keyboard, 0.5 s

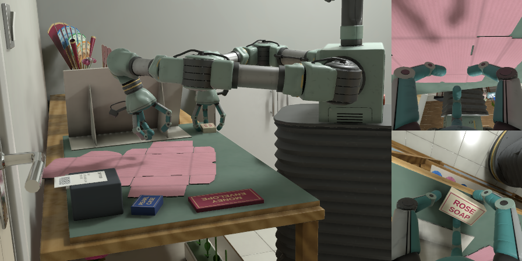R 29 409 1827, -1 100 9, 13 9 -99, 69, tips 0 -42 147, 38 22 147, -37 21 146. L -136 352 1467, 37 93 -2, -43 19 88, 44, tips 0 30 133, 26 -15 133, -26 -15 133. Base. Camera 439, -1 23 97, 100 4 0

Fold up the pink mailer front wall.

R> r30 z5 middle -2 2 0
